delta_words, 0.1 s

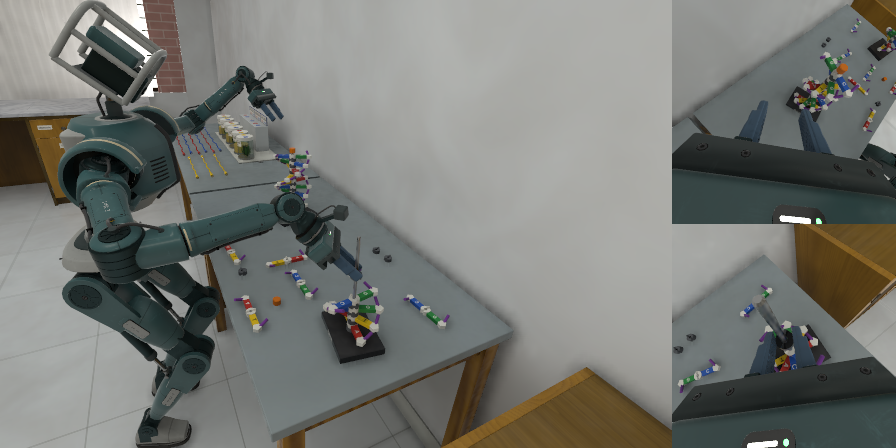R 62 458 658, 72 69 -2, -3 0 -100, 24. L -230 297 1494, 63 70 -34, -48 0 -88, 44. Base. Camera 1429, 2 46 89, 100 -4 0

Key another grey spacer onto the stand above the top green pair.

R left 1 down 38 near 1 close 9 L right 0 B500500500
